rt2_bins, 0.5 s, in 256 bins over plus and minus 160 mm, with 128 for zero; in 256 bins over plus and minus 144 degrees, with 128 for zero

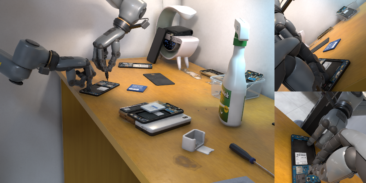R 542 -147 65, 0 0 -100, -97 26 0, 0, tips 20 40 122, 24 53 124, 6 57 124, -14 43 56. L 465 -154 16, 46 -13 -88, -85 23 -48, 0, tips 23 -44 81, 23 -39 120, 6 -44 75, -13 -40 67. Base. Camera -174 -1048 377, 65 68 -32, 73 -68 4

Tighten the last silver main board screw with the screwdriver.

0 127 128 125 128 128 128 255 128 128 128 128 128 128 128 128 128 128 128 128 128 128 128 128 128 128 255 128 128 128 128 129 127 128 128 128 128 128 128 128 128 128
